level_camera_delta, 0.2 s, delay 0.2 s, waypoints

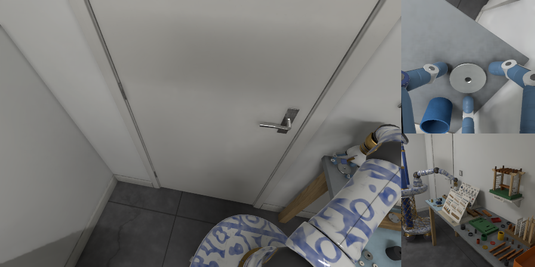R 646 769 422, 1 100 4, 18 -4 98, 65, tips 0 -41 143, 35 21 143, -35 21 143. Base. Camera 781, 0 78 63, 100 0 0

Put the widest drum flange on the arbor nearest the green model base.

R500508501501500499489t500506493i496497494m504497494 B500500500
